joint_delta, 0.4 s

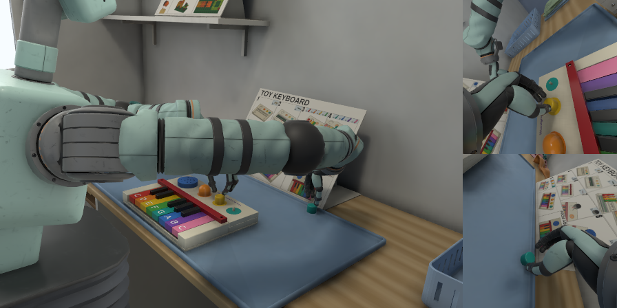R joints 91 49 -84 55 141 -57 -34, 684 -178 47, 0 0 -100, 49 87 0, 34, tips 13 16 104, 18 62 105, 3 63 105. L joints 77 34 -58 110 81 -82 51, 468 -53 79, 0 0 -100, -51 86 0, 15, tips 12 -26 104, 18 -53 105, 3 -53 105. Torso joints 165. Base. Camera -96 -758 474, 61 72 -32, 77 -64 4

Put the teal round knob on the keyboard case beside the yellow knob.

R478490506491490517487499t500500500i500500499m500499501 L500500500500500500500499t500500500m500500500 B500500500
